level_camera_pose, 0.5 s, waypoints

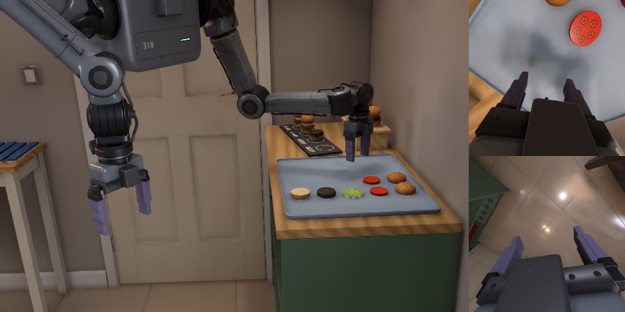R -243 414 865, 0 100 0, -64 0 -77, 94. L 379 538 1509, 0 100 1, -77 0 -64, 67. Base. Camera 1460, -2 33 95, 100 6 0
R439604466500600500436500423094 L595635627500600501423500436067 B500500500

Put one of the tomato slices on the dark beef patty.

L601637603500600501423500437067
